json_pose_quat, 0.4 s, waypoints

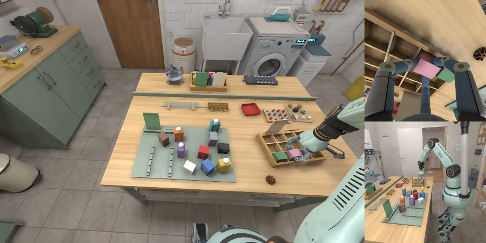R 375 -305 65, -1 2 -100, -18 98 2, 38, tips 0 -26 145, 24 13 146, -23 14 146. Base. Camera 47 213 683, 62 3 -78, 5 -100 0
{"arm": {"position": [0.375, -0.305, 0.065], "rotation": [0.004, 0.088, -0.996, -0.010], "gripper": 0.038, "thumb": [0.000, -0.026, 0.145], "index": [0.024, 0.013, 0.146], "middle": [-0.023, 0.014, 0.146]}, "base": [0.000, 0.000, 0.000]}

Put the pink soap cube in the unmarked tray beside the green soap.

{"arm": {"position": [0.375, -0.304, 0.050], "rotation": [0.003, 0.088, -0.996, -0.009], "gripper": 0.033, "thumb": [0.000, -0.025, 0.145], "index": [0.023, 0.013, 0.145], "middle": [-0.022, 0.014, 0.145]}}
